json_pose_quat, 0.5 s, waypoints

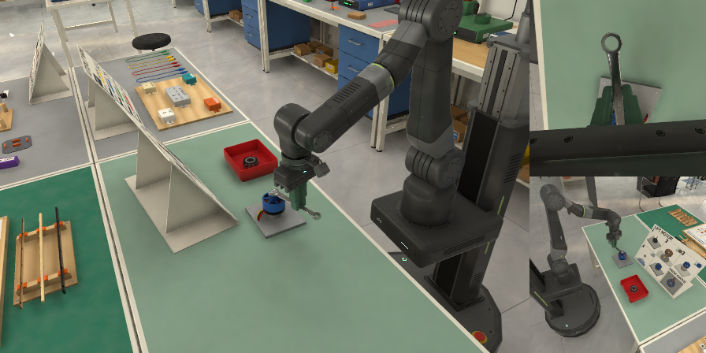R 485 7 96, -2 -1 -100, 94 33 -2, 12. Camera 835 759 749, -28 -78 -56, -92 38 -7
{"arm": {"position": [0.485, 0.007, 0.096], "rotation": [0.004, -0.578, -0.816, 0.008], "gripper": 0.012}}

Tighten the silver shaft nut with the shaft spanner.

{"arm": {"position": [0.524, 0.014, 0.097], "rotation": [0.000, -0.718, -0.696, -0.001], "gripper": 0.000}}
